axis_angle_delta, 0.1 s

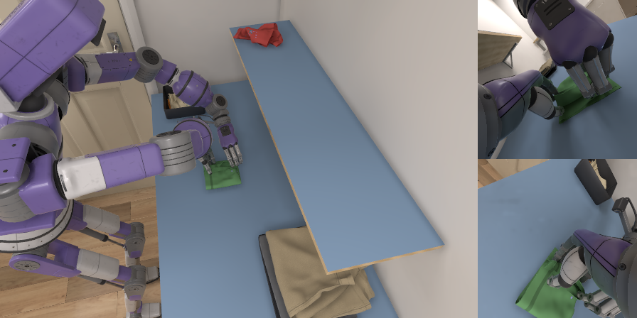R 444 129 784, 21 -34 -92, -1 94 -35, 32, tips 14 15 125, 21 58 126, 4 66 125, -12 68 122. L 541 140 784, 18 -35 -92, -1 94 -35, 22, tips 16 -39 124, 21 -76 126, 4 -77 126, -13 -77 122. Base. Camera 416 -625 1700, 13 64 -76, 97 -23 -3

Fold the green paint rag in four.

right position: 0.0 -0.1 0.3; rotation: 0.95 0.33 0.00 2.7; gripper: 4.9; thumb: 0.1 -0.3 0.0; index: 0.0 2.0 0.0; middle: 0.0 1.6 0.0; ring: 0.0 1.2 0.0
left position: 0.0 0.0 0.2; rotation: 1.00 -0.05 0.00 2.0; gripper: 4.4; thumb: -0.1 2.2 0.0; index: 0.0 -0.1 0.0; middle: 0.0 -0.1 0.0; ring: 0.0 -0.1 0.0
base: 0.0 0.0 0.0
